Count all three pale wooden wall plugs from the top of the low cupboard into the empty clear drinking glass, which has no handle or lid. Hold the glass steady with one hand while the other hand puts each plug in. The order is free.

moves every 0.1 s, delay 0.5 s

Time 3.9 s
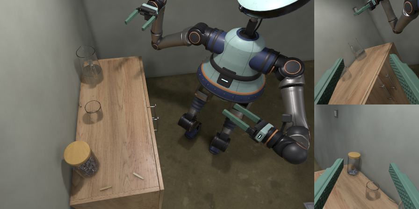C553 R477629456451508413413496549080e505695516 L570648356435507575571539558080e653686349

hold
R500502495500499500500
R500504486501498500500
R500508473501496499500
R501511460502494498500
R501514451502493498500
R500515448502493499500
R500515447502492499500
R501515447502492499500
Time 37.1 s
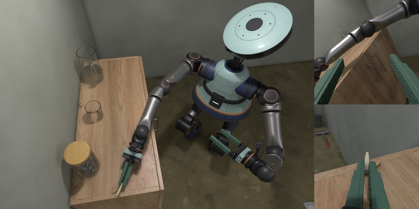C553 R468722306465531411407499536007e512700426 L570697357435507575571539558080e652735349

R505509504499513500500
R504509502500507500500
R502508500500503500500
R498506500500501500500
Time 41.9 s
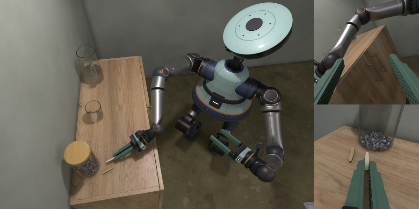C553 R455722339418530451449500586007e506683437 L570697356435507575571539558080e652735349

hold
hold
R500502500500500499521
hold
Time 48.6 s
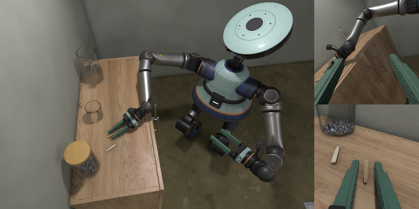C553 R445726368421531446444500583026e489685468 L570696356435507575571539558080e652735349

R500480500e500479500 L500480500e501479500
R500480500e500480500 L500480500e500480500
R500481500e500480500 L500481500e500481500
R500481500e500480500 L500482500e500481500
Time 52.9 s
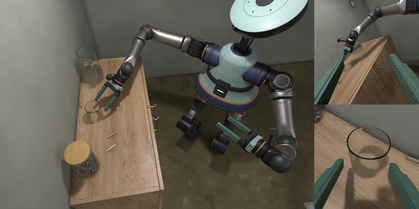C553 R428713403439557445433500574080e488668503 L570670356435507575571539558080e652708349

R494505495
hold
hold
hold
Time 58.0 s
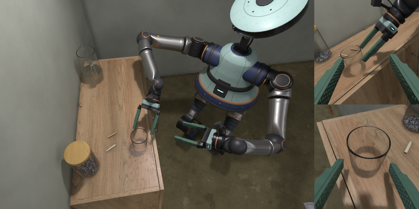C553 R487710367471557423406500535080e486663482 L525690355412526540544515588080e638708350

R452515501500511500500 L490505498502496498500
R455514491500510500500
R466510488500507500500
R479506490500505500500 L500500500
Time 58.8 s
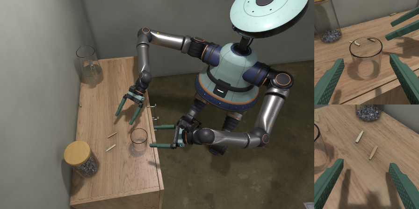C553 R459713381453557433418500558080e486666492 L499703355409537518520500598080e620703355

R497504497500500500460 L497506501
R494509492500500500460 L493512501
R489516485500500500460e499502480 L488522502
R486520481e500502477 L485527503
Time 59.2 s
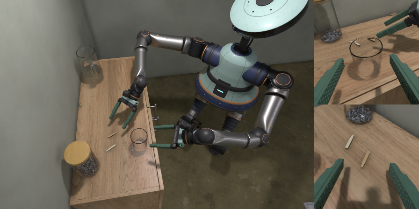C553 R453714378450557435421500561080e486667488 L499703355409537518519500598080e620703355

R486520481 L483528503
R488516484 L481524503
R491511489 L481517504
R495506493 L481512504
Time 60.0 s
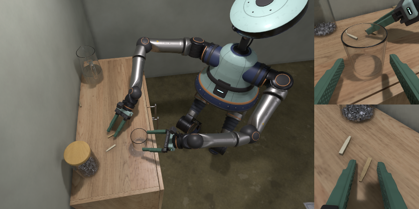C553 R446725368450557435421500561037e486669476 L489717356409537518520500598080e613707361

hold
L499500500
hold
hold
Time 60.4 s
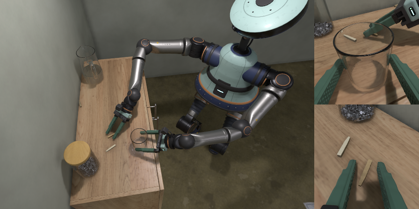C553 R445726367450557435421500561037e486670473 L481721358409537518520500598080e604705367

R500501500500500500463 L500500500500500500490
R500502500
hold
L500500500500500500493
hold
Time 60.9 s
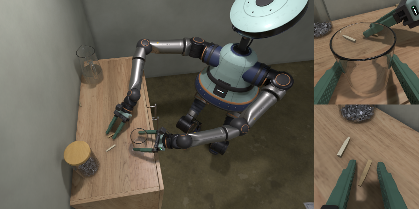C553 R445726367450557435421500561037e486670473 L479722358409537518520500598080e602704369

hold
hold
hold
R503493502
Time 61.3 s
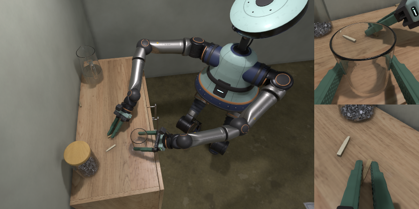C553 R445726367450557435421500561010e486671473 L479722358409537518520500598074e602704369

R506483504501500500500
R511469504502499499500
R517460501504497497500e503476505
R522456496507495495500e506470498
R527456491509494493500
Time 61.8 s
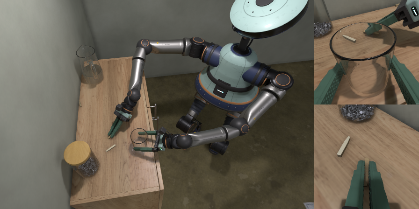C553 R445726367450557435421500561007e486671473 L479722358409537518520500598074e602704369

R531461489511493492500
R535466488513492492500
R537476487514492492500
R538486486514491492500
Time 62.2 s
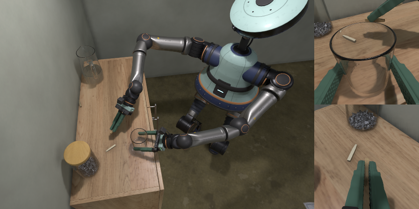C553 R451712368453562436419499559007e486664477 L479722358409537518520500598074e602704370

R537498487514491493500
R535507488513492493500
R527511491510494495500
R517510495507496497500
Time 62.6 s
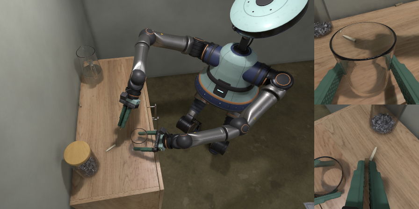C553 R465696364468577445413499549007e490653470 L479722358409537518520500598074e602704370

R508505498
hold
R500501500500500500500
hold
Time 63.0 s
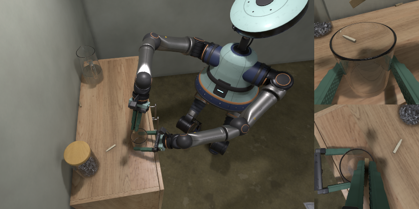C553 R481695359483589458407500538007e496650456 L479722358409537518520500598074e602704370

hold
R499504499
R499510498
R499520496
R499527495
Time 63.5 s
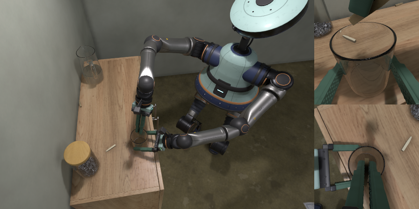C553 R484698358485591462407500536007e498650452 L479722358409537518520500598074e602703370

R499530496
R499529496
R498526497
R499522497e500506495
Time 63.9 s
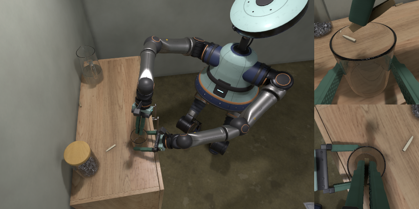C553 R484701357485591462407500536007e498651451 L479722358409537518520500598074e602703370

R499516498
R499510498
hold
R500501500
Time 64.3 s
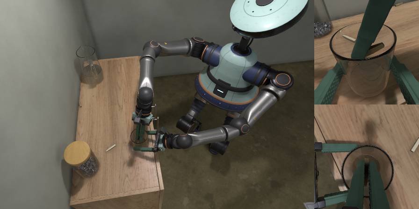C553 R483713355485591462407500536007e497656450 L479722358409537518520500598074e602704370

hold
hold
R500500500500500500513
hold
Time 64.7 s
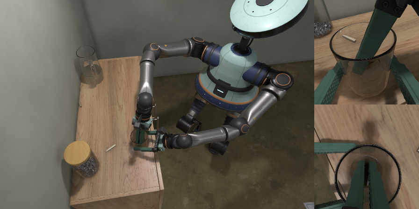C553 R483720354485591462407500536007e497659448 L479722358409537518520500598074e602704370

hold
hold
hold
hold
R500499500
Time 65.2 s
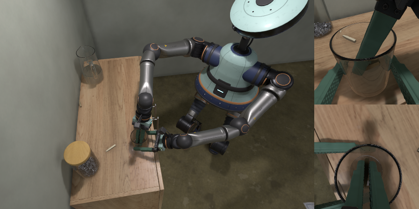C553 R483720354485591462407499536012e497659448 L479722358409537518520500598073e602704370

R501492501
R501483502
R501472504
R501462505
R498457506498500501500
R493458506495501502500
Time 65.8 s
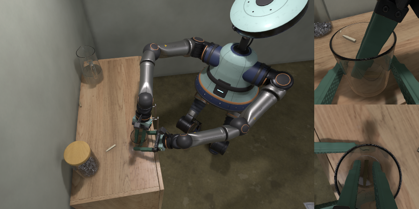C553 R483719354485591462407499536020e497659448 L479722358409537518520500598073e602704370

R484467506491502503500
R475476506488504505500
R470490506486504506500
R468504505484504507500
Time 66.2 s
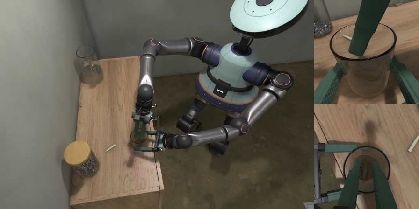C553 R483706356485591462407499536020e497654450 L479722358409537518520500598073e602704370

R468520506484504508500
R470530506486504507500e489517525
R473537506487504506500
R478538505489503506500
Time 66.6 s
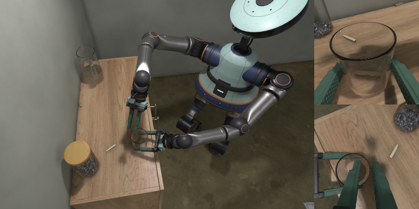C553 R475693359478583449408499540020e495650459 L479722358409537518520500598073e602704370

R485531504492502504500
R490521502495501503500
R495510501
hold
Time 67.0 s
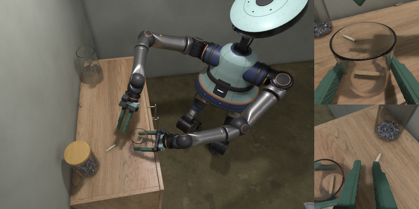C553 R461702361466567434411500545020e489656471 L479722358409537518520500598073e602704370

hold
hold
R497504496500500500518
R494509491
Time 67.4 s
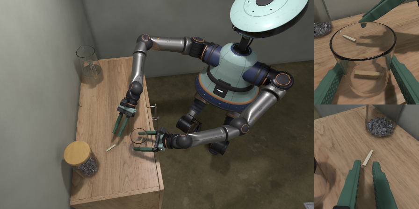C553 R455714362461558428412500548020e487664475 L479722358409537518520500598073e602703370

R491516484
R488519480e504506475
R488519480
R490516483
R493511488
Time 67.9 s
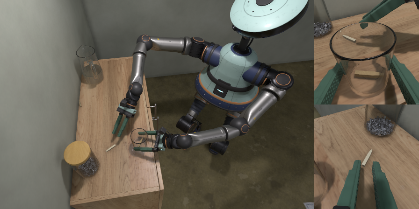C553 R455715362461557428412500548022e486665474 L479722358409537518520500598073e602703370

R495506492
hold
hold
R500500500
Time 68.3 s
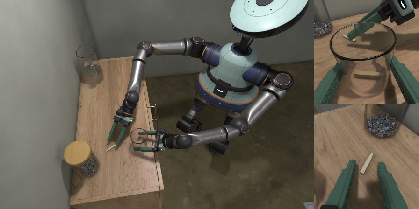C553 R450722354461558428412500547038e488668464 L479722358409537518520500598073e602703370

hold
R500500500500500500462
R500501500
R500502500
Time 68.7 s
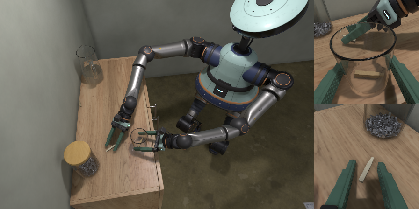C553 R448726350461558428412500548038e489671459 L479722358409537518520500598073e602703370

hold
hold
R500501500
hold
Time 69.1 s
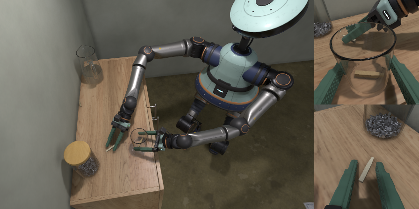C553 R448726350461558428412500548027e489671459 L479722358409537518520500598073e602703370

hold
hold
R502494503
R504485507
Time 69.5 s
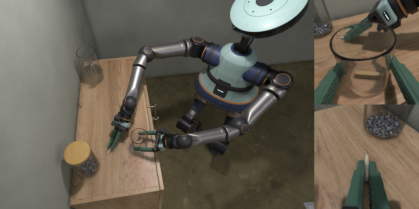C553 R448726350461557428412500548007e489671459 L479722358409537518520500598073e602703370

R508471512502499499500
R514462516505498497500
R518459519508496496500
R521460520510495495500
R524464518513494494500
R527466515514493493500
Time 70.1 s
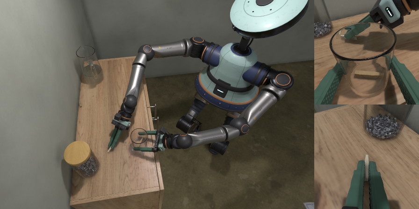C553 R449723351461557428412500548007e489669462 L479722358409537518520500598073e602703370

R528472510515492494500e509479491
R530478505515492494500
R530487499516492494500
R529496494516493495500
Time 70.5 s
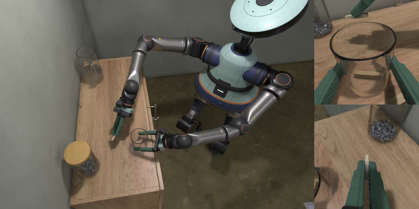C553 R456706359468567433410499543007e488660470 L479722358409537518520500598073e602703370

R528505488515493496500
R526512485514493497500
R519521486511495498500
R512528488507497498500
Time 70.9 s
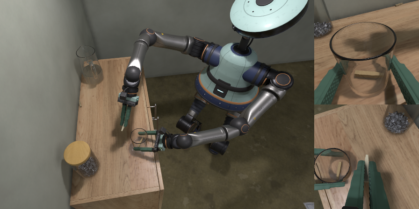C553 R468694364481582447405500532007e492651467 L479722358409537518520500598073e602704370

R505532492
R501532495
R499530497
R499525498
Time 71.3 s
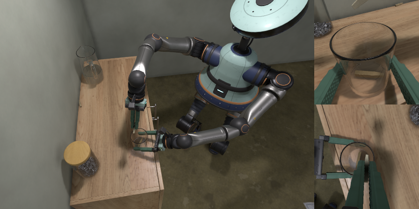C553 R481695360492594465402499521007e499649451 L479722358409537518520500598073e602703370

R499518499
R499510499
R500505499
hold
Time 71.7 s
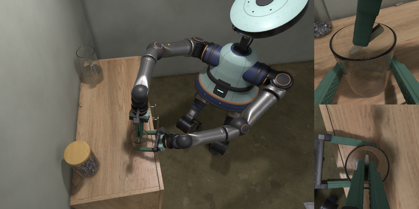C553 R484708357495596471402500519007e501655444 L479722358409537518520500598073e602703370

hold
hold
R500499500500500500513
hold
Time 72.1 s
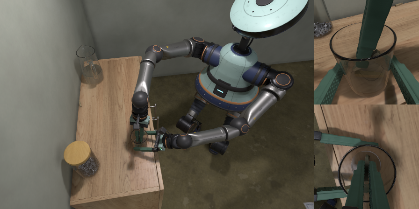C553 R484716356494596471402500519007e499659444 L479722358409537518520500598073e602703370

hold
hold
hold
hold
R500496501
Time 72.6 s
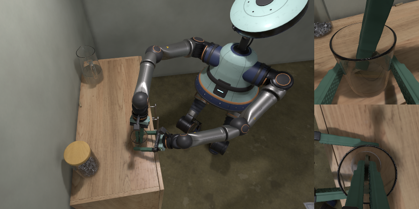C553 R484716356494596471402500519010e499659444 L479722358409537518520500598073e602703370

R501489501
R501477502
R500465503
R497462506499501500500
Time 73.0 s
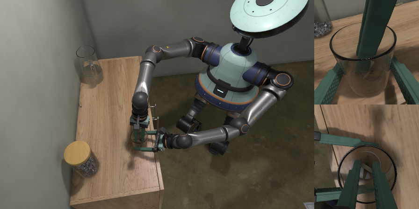C553 R484716356494596471402500519020e499659444 L479722358409537518520500598073e602703370

R492467510497504501500
R484479515495508502500e492487523
R476490520492512502500e487490533
R471498523490514503500
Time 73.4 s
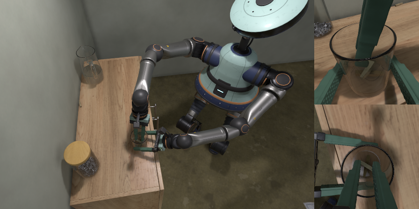C553 R484711356494596471402500519020e500656444 L479722358409537518520500598073e602704370

R468502524490515504500
R469503523490514504500
R468505524490514505500
R468505525491515506500
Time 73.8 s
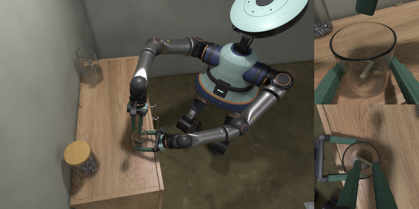C553 R480697360491594467403499525020e499650450 L479722358409537518520500598073e602703370

R468506524491515506500
R469507524491515507500
R468509526492515507500
R468509526492515507500
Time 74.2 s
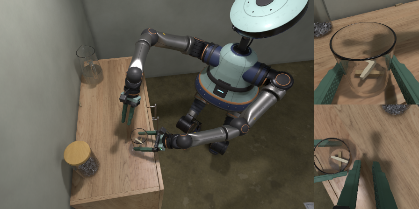C553 R467697370478587457411500545020e493650467 L479722358409537518520500598073e602704370

R468509525493515508500
R467511526494515509500
R467512527494515509500e496520516
R467513528494515510500e496522514
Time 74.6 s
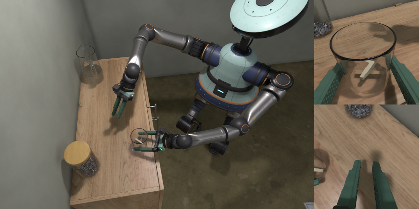C553 R453700381459578452423500564020e489653480 L479722358409537518520500598073e602704370

R468513528495515510500e497518509
R468513527495515510500e498514505
R467515528496515510500e498512500
R468516528497515511500e498511497
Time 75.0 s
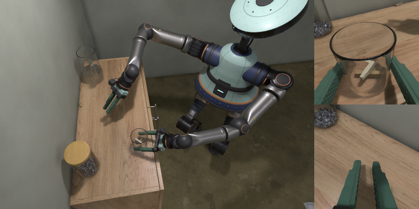C553 R438704392440566455440499580020e488657489 L479722358409537518520500598073e602704370

R470516527497515511500
R475514523497512509500
R482510517498509506500
R490505510500505504500
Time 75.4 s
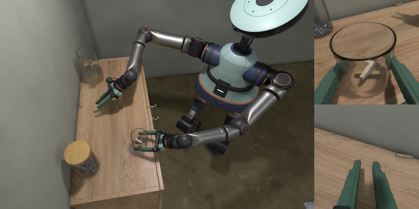C553 R424710404422553465459500591020e487666493 L479722358409537518520500598073e602703370

R496501503500502502500
hold
hold
hold
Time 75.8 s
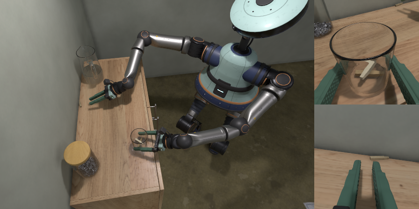C553 R411717415410539481479500598020e486671492 L479722358409537518520500598073e602703370

R493502499500499500480
R483505497
R475507496500498500500
R472507496
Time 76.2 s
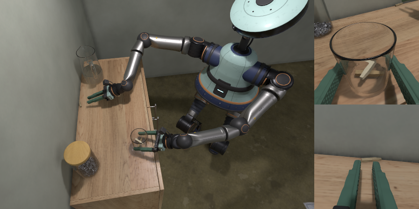C553 R408718417408535485484500599020e485672490 L479722358409537518520500598073e602703370

R477508497500498500500
R485508497
R493507499
R497506499
